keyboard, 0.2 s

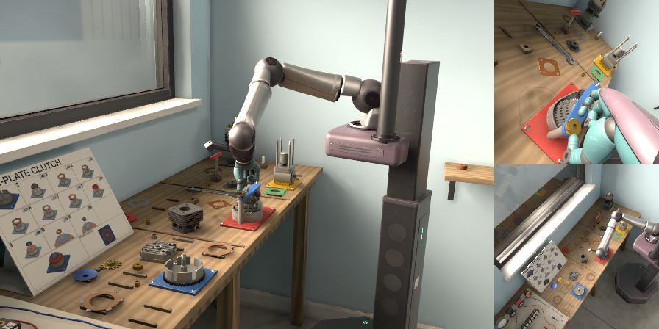R -12 504 1522, 0 100 -1, 14 1 99, 20, tips 17 22 106, 17 71 108, 6 43 74, -10 40 66, -22 39 60. Base. Camera 618, 0 26 97, 100 -1 0

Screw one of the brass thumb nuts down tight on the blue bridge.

> a1 w1 q25
